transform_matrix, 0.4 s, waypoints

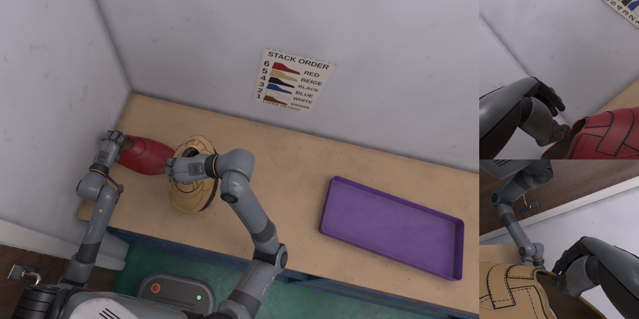R 488 -5 370, 35 48 -80, -50 82 27, 0, tips 17 42 123, 24 57 124, 6 55 124, -13 51 120. L 632 278 134, 74 3 -67, -67 8 -74, 25, tips 17 -26 123, 25 -68 125, 6 -68 125, -14 -68 121. Camera 189 -175 1221, 40 0 -92, 19 -98 9
right matrix: -0.794 -0.497 0.350 0.488 -0.304 0.823 0.479 -0.005 -0.526 0.275 -0.805 0.370; gripper: 0.000; thumb: 0.017 0.042 0.123; index: 0.024 0.057 0.124; middle: 0.006 0.055 0.124; ring: -0.013 0.051 0.120
left matrix: -0.033 -0.669 0.743 0.632 -0.997 0.078 0.027 0.278 -0.076 -0.739 -0.669 0.134; gripper: 0.025; thumb: 0.017 -0.026 0.123; index: 0.025 -0.068 0.125; middle: 0.006 -0.068 0.125; ring: -0.014 -0.068 0.121

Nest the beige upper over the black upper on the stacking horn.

right matrix: -0.773 -0.515 0.371 0.509 -0.318 0.820 0.475 -0.005 -0.549 0.249 -0.798 0.305; thumb: 0.019 0.062 0.114; index: 0.023 0.043 0.118; middle: 0.006 0.048 0.121; ring: -0.013 0.050 0.120
left matrix: -0.033 -0.668 0.743 0.632 -0.996 0.079 0.027 0.278 -0.077 -0.740 -0.669 0.134; gripper: 0.026
